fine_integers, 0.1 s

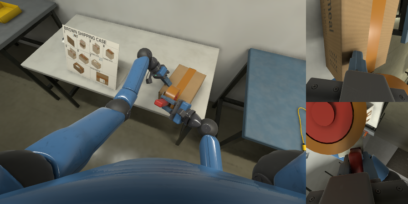R 408 -43 1018, 64 74 -18, -67 43 -61, 26. L 585 -94 908, -21 -61 -76, -53 -59 61, 0. Base. Head 0 61. Camera 93 1 1582, 48 0 -88, 0 -100 0
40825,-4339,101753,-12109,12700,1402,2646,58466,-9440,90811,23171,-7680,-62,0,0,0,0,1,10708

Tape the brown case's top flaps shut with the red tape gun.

39935,-3640,102122,-12103,12636,1333,0,58265,-9492,89703,23319,-7702,-103,0,4,9,6,25,10702
